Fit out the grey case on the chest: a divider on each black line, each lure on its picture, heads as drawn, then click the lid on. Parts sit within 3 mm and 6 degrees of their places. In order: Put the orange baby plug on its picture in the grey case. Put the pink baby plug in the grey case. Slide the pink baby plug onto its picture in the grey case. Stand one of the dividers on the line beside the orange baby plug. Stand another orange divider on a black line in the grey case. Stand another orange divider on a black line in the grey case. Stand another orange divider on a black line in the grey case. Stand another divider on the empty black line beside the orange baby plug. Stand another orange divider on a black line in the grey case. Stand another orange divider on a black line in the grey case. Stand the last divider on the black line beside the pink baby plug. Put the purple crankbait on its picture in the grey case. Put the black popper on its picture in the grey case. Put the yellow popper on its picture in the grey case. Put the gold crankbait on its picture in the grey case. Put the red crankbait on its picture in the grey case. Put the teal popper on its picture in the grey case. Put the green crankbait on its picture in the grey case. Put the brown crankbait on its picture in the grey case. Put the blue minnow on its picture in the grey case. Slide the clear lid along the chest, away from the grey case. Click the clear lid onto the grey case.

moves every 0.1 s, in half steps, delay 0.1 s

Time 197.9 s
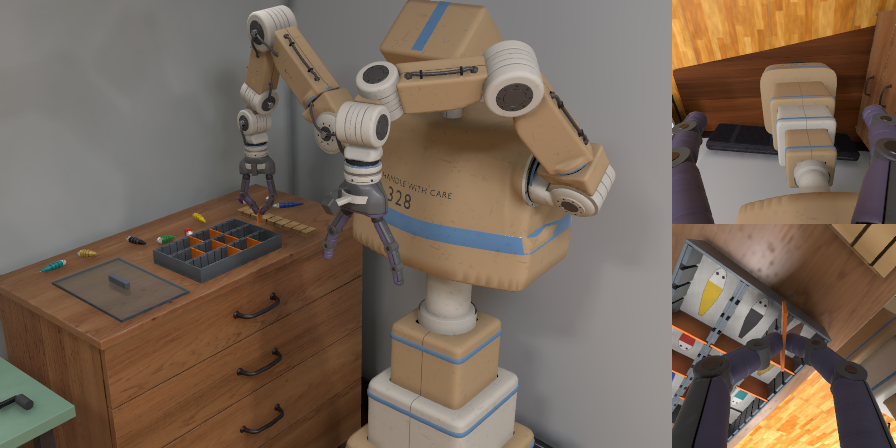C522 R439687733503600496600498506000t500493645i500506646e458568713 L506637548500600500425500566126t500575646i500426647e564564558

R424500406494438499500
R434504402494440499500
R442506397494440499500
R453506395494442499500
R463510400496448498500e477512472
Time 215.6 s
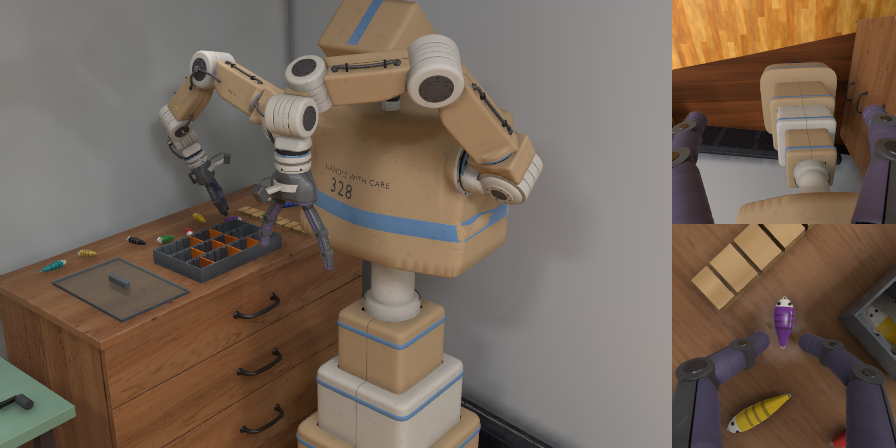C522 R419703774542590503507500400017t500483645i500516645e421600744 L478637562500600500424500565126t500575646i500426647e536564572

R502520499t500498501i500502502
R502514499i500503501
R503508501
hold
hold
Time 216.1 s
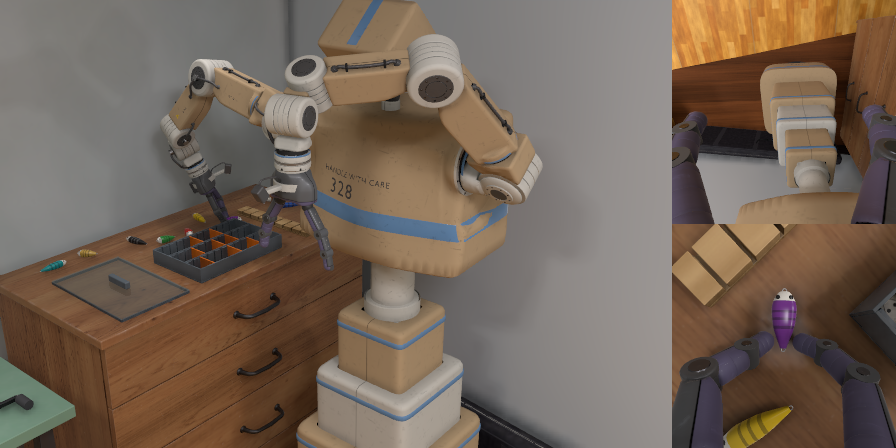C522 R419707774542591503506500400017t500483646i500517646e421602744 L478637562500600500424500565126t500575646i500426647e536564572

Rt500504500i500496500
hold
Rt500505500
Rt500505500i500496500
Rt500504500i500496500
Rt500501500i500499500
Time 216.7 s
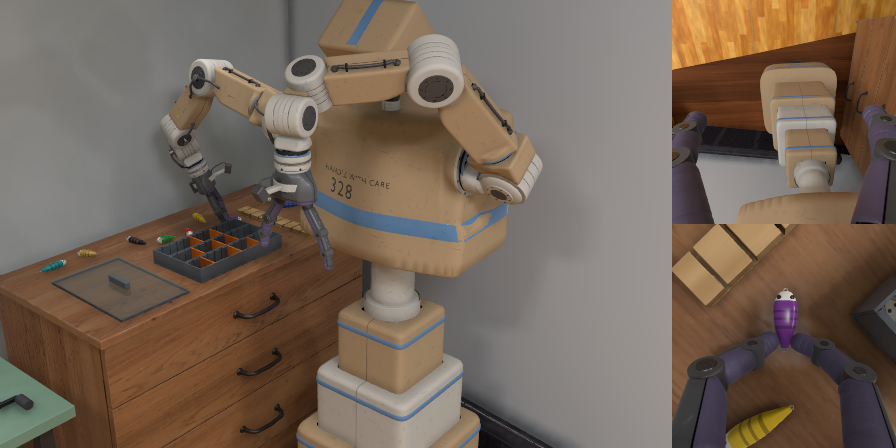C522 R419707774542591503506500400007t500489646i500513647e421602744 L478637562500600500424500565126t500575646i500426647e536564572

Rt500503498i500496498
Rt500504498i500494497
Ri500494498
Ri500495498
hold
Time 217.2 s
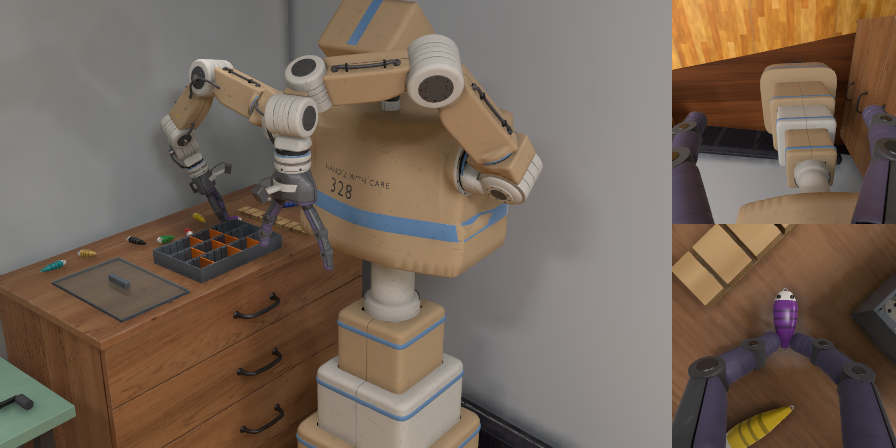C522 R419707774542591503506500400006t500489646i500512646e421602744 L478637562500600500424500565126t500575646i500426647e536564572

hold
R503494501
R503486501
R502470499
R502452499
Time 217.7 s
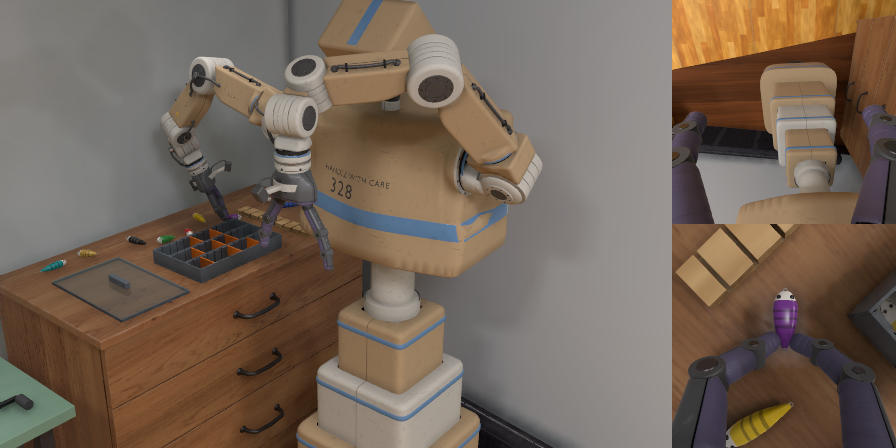C522 R419702774541591503506500400006t500489646i500512646e422599744 L478637562500600500424500565126t500575646i500426647e536564572

R503430501
R503420501
R503448501
R503482501
hold
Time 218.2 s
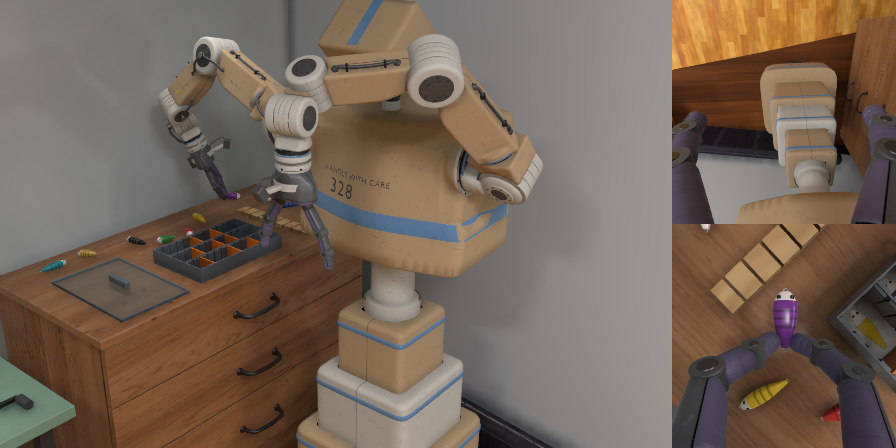C522 R419689774541591503507500400006t500489646i500512646e425589742 L478637562500600500424500565126t500575646i500426647e536564572

hold
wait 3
R504502500
hold
hold
hold
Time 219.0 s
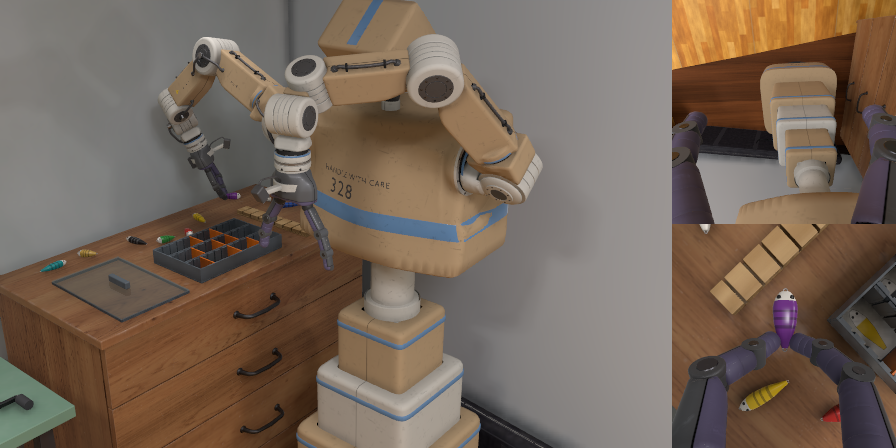C522 R419689774542591502506500400006t500489646i500512646e425589742 L478637562500600500424500565126t500575646i500426647e536564572

B499504500
B496515500
B492531500
B488542500
B487547500
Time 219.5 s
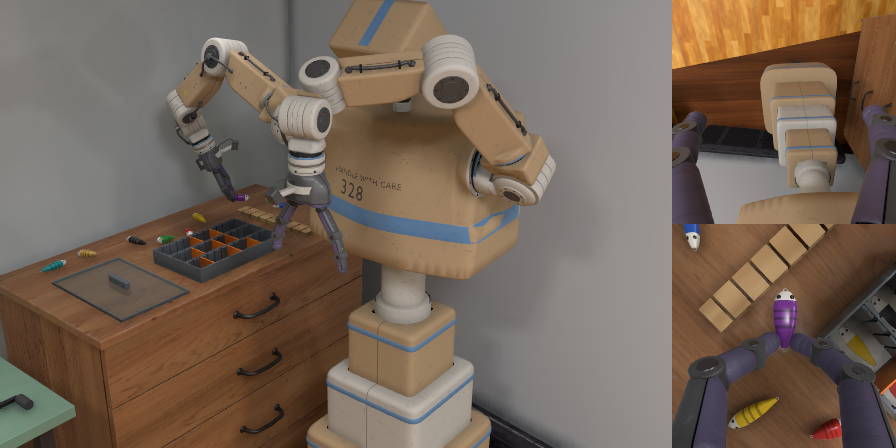C522 R430689769542591502506500400006t500489646i500512646e436589737 L489637556500600500424500565126t500575646i500426647e547564567

B488545501
B490536501
B494521500
hold
hold
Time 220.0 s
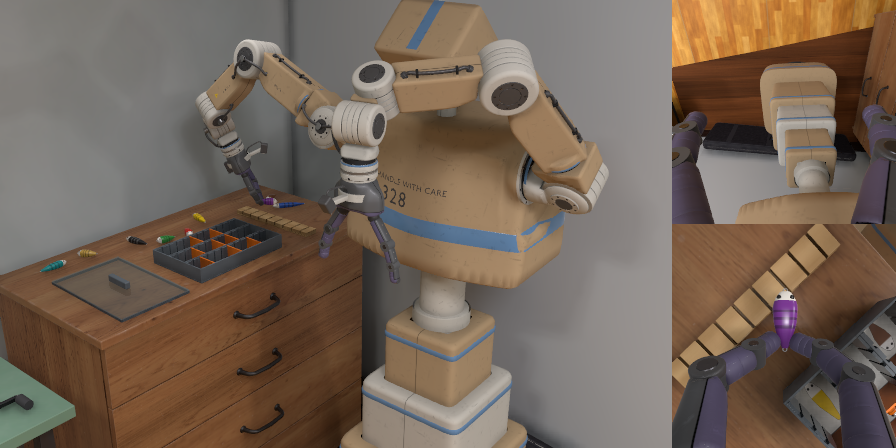C522 R445689762541591503506500400006t500489646i500512646e450589730 L504637549500600500424500565126t500575646i500426647e561564560

hold
hold
hold
hold
hold
R492494479498490508500
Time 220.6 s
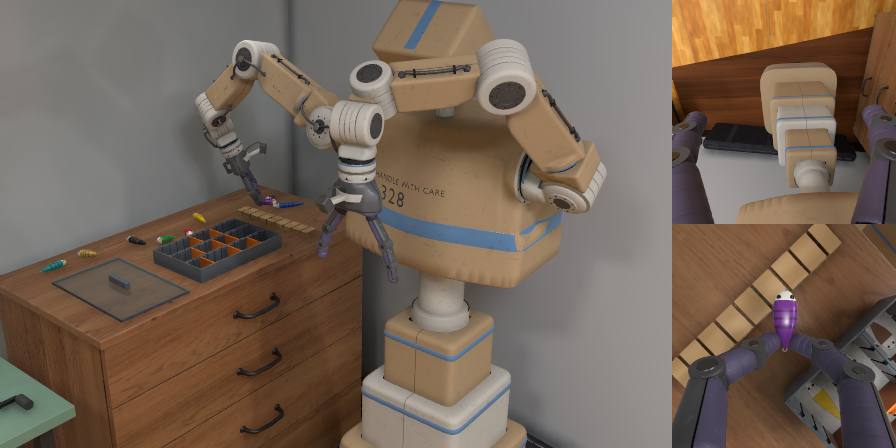C522 R444689762542591503506500400006t500489646i500512646e450589730 L504637550500600500424500565126t500575646i500426647e561564560

R479486454497480518500
R469486435495470527500
R459490420494462532500
R454496411488460534500
R450500406485458536500
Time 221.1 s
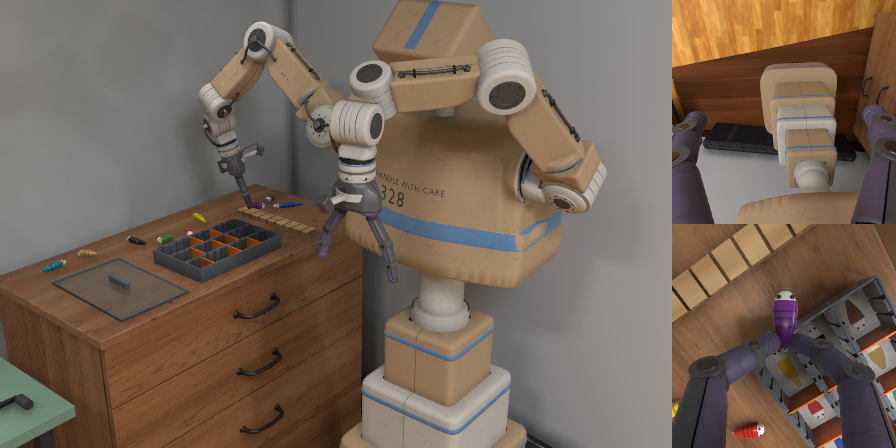C522 R434686744517598506535500406006t500489646i500512646e461577730 L504637550500600500424500565126t500575646i500426647e561564560

R449504404482456535500
R452506408478456533500i500494498
R452510412477458531500t500504499
R457514421478464525500
R466518439481470519500
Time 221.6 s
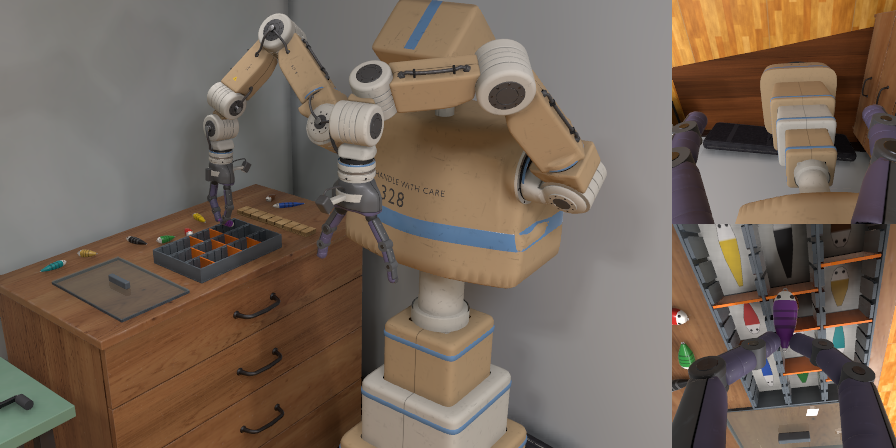C522 R419688719488599488569500428006t500489646i500512646e466578734 L504637550500600500424500565126t500575646i500426647e561564560

R476518458485478514500
R489512479491490508500i500495498
R500506493t500503499
hold
hold
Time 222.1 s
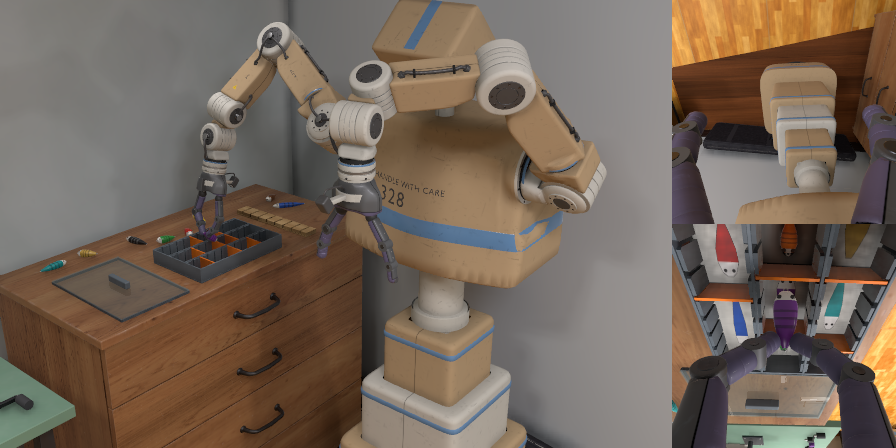C522 R415691713483597480576500435006t500489646i500512646e465582736 L504637550500600500424500565126t500575646i500426647e561564560

R504520500501498502500
R504538500501496502500
R506542501
R506534501
R506522501
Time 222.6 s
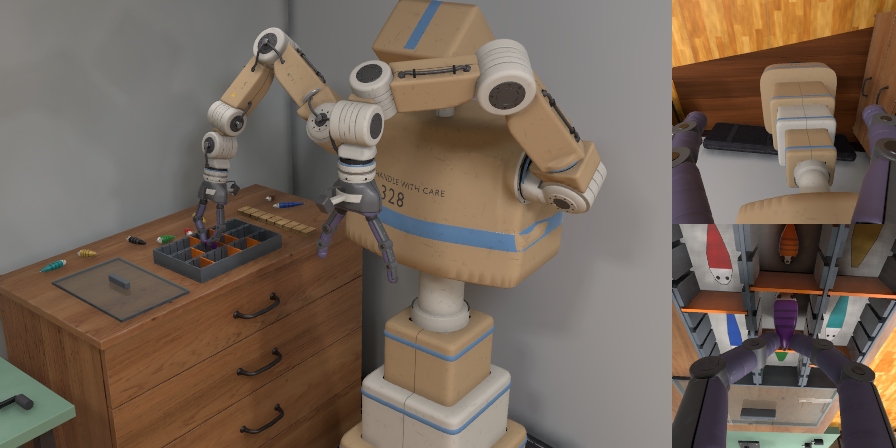C522 R416698713483597480577500436006t500489646i500512646e461587737 L504637550500600500424500565126t500575646i500426647e561564560

R504514502
R504508502
R504504502
R504504500
hold
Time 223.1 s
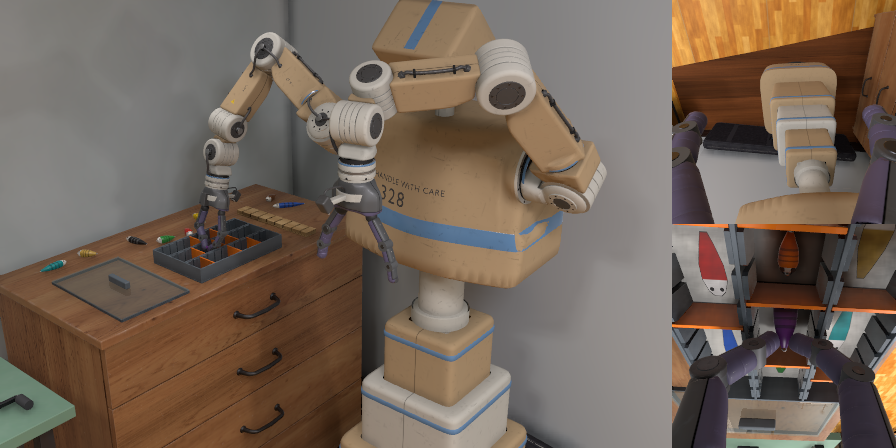C522 R416701713483597480577500436006t500489646i500511646e460588737 L504637550500600500424500565126t500575646i500426647e561564560

Rt500504498i500497499
hold
hold
Rt500501500i500499500
Rt500499500i500501500
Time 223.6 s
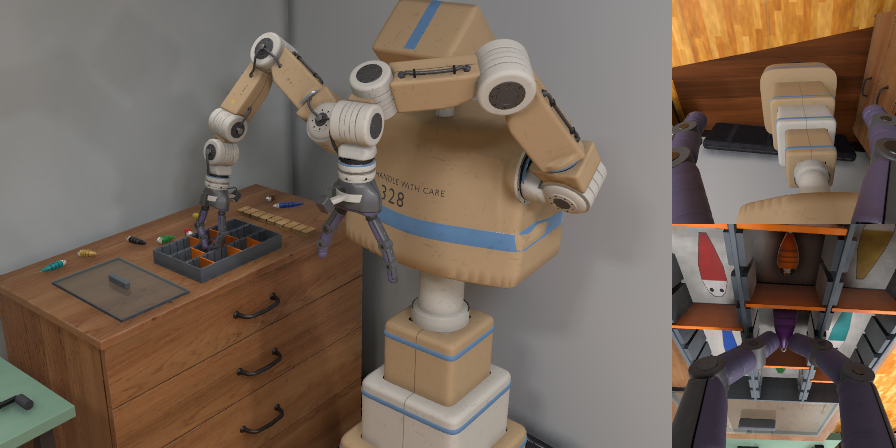C522 R416701713483597480577500436006t500488646i500511646e460588737 L504637550500600500424500565126t500575646i500426647e561564560

Rt500498500i500502500
hold
hold
Ri500503501
R503498501
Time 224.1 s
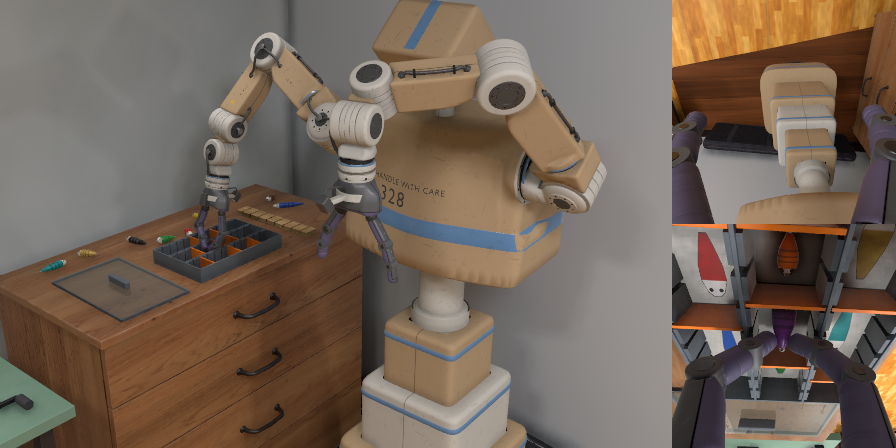C522 R416701713483597480577500436008t500486646i500511645e460588737 L504637550500600500424500565126t500575646i500426647e561564560

R503492501i500504501
R502478499i500504501
R500468500500498500500t500499500i500501500
R488472507505486497500
R474482514510470494500i500499501
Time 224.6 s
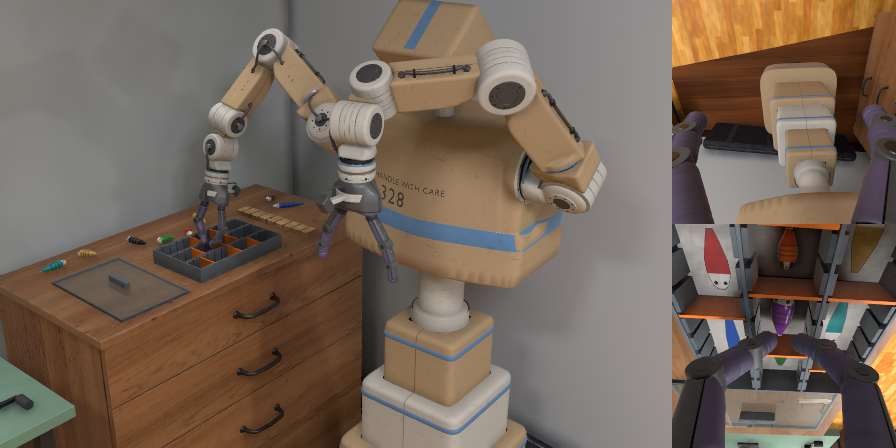C522 R415695714485597481580501439012t500485646i500514646e462584736 L504637550500600500424500565126t500575646i500426647e561564560

R460490518515456490500i500500501
R447492521520444490500
R442496524524438492500
R439496527527434495500
R440498526529434498500
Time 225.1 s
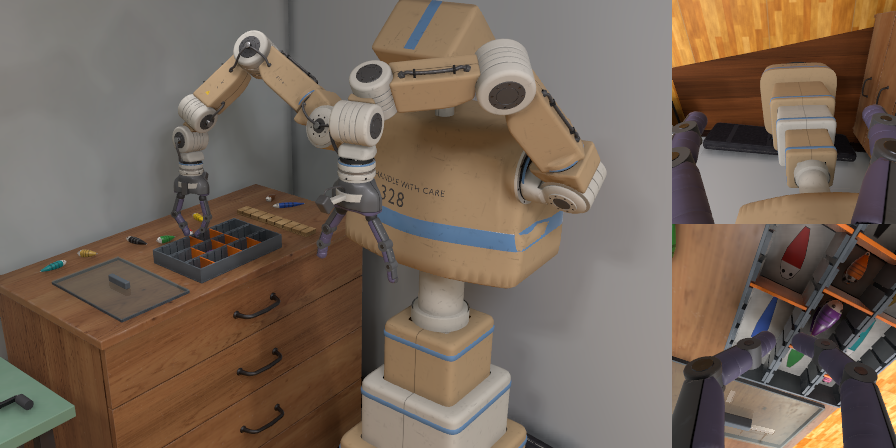C522 R402693719499600494598500481013t500485646i500514647e446587724 L503637550500600500424500565126t500575646i500426647e561564560

R440500526529434501500
R443502526528434506500
R442504527527434509500
R442504527525432513500
R443506529524432516500
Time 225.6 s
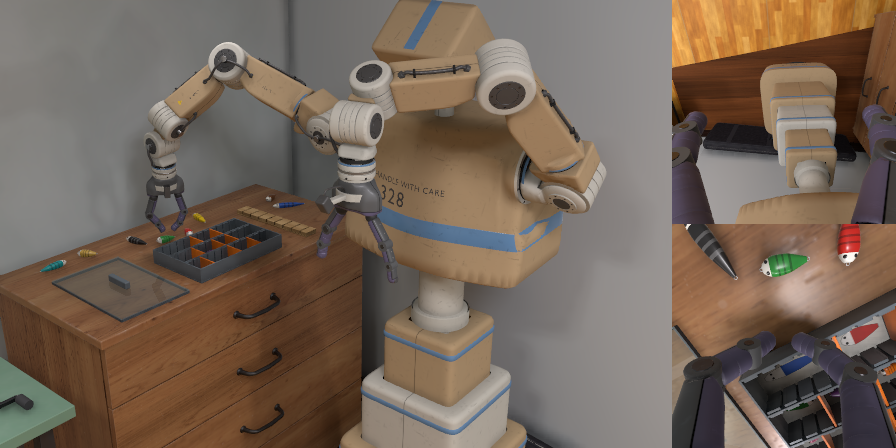C522 R385693727492598518590500544013t500485646i500514647e436590713 L504637550500600500424500565126t500575646i500426647e561564560

R450508529521438518500
R455510526516444518500
R463512521512454516500
R476512515509468514500
R488508507505484508500
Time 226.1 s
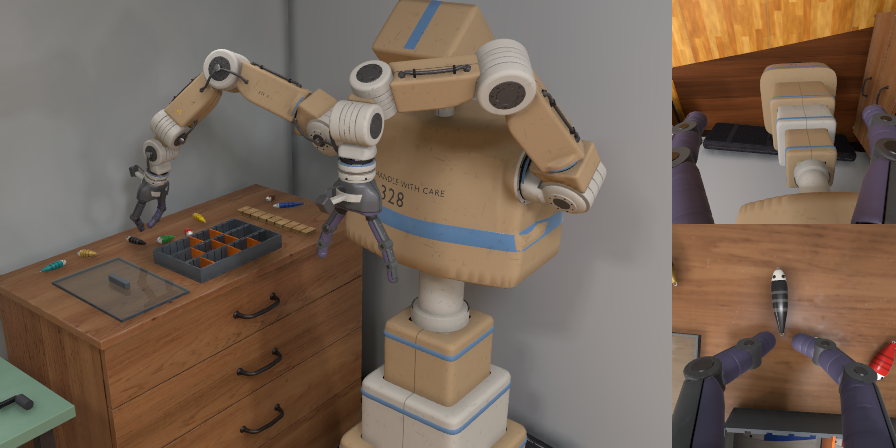C522 R372696734468592523557500582013t500485646i500514647e435593713 L504637550500600500424500565126t500575646i500426647e561564560

hold
hold
R504500500498500501500
hold
hold
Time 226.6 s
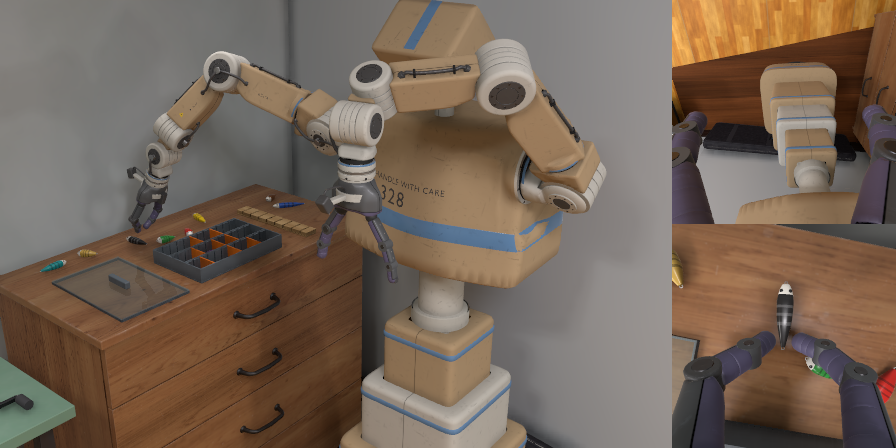C522 R371696735464591522553500585013t500485646i500514647e435593714 L504637550500600500424500565126t500575646i500426647e561564560

R501524502t500497500i500503500
R502546503500498500500
R504544502
R503532501
R503522501
